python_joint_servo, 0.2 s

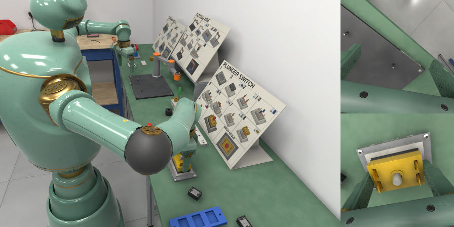R joints 110 65 -116 120 114 -89 85, 404 -305 943, -1 0 -100, 8 100 0, 75. L joints 129 87 -117 125 -123 113 -158, 358 401 1026, 1 0 -100, -38 93 0, 110. Torso joints 329. Base. Camera 130 -827 1537, 32 77 -56, 93 -36 4
right.servo_j([1.921, 1.132, -2.032, 2.093, 1.994, -1.554, 1.483])
right.gripper.move(0.075)
left.servo_j([2.248, 1.518, -2.043, 2.173, -2.154, 1.967, -2.751])
left.gripper.move(0.110)
torso.move(0.329)
base.move(0.000, 0.000, 0.000)

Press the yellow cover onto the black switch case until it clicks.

right.servo_j([1.930, 1.132, -2.029, 2.094, 2.006, -1.565, 1.487])
right.gripper.move(0.065)
left.servo_j([2.249, 1.519, -2.042, 2.174, -2.155, 1.969, -2.752])
